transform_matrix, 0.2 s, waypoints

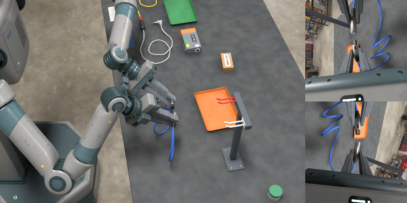R 692 -258 172, 71 19 -68, 67 8 73, 18. L 686 -152 151, 75 -28 -60, -66 -24 -71, 18. Camera 690 -1179 1429, -4 62 -78, 100 2 -4
right matrix: -0.195 0.675 0.712 0.692 0.978 0.080 0.192 -0.258 0.072 0.733 -0.676 0.172; gripper: 0.018
left matrix: -0.058 -0.662 0.747 0.686 -0.929 -0.239 -0.284 -0.152 0.366 -0.710 -0.601 0.151; gripper: 0.018

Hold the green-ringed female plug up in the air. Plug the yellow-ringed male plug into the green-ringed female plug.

right matrix: -0.264 0.645 0.717 0.685 0.964 0.156 0.215 -0.247 0.027 0.748 -0.663 0.170; gripper: 0.000
left matrix: -0.132 -0.640 0.757 0.684 -0.939 -0.164 -0.302 -0.156 0.318 -0.751 -0.579 0.151; gripper: 0.000
